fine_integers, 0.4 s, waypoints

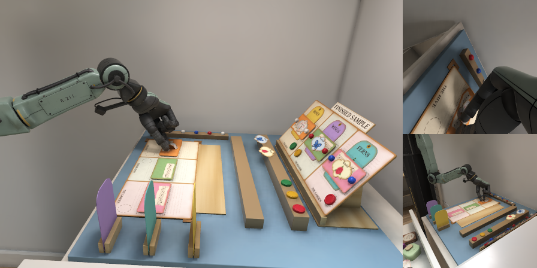R 591 74 40, 42 -38 -82, 52 84 -12, 7, tips 20 25 150, 24 51 146, 8 53 81, -13 50 72. Camera 440 -684 378, 30 88 -37, 95 -31 4
59106,7364,3995,6617,24934,-3695,742,2016,2532,14976,2434,5071,14636,814,5296,8132,-1316,4993,7223

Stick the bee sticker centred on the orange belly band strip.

58948,7200,3813,6631,24969,-3741,1605,1712,1408,14992,2434,5169,14635,816,5297,8080,-1319,4997,7159
